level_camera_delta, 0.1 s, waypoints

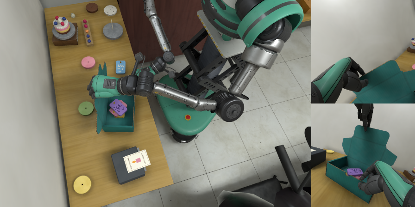R -39 916 462, -30 83 -48, -90 -41 -14, 0, tips 15 36 125, 16 58 126, 6 43 74, -10 40 66, -22 39 59. L -171 731 378, -42 90 14, 91 42 -1, 0, tips 15 -35 124, 16 -58 126, 6 -43 74, -10 -40 66, -22 -39 60. Base. Camera 1792, 6 91 41, 100 -6 0

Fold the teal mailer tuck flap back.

R500508500500500499501t500507500i501492500m500500501r500500500l501500501 L500510500500500498501t500495500i500506500m500500500r500500501l500500501 B500500500
